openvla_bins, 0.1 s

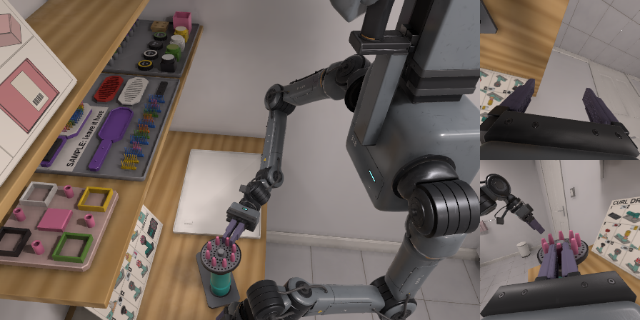R -33 235 1170, -44 59 -68, -90 -33 30, 13. L -49 449 948, -50 71 49, 14 63 -77, 94. Base. Camera 1175, 4 -74 -67

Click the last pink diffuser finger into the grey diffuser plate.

128 127 127 128 128 128 1 128 128 128 128 128 128 255 128 128 128
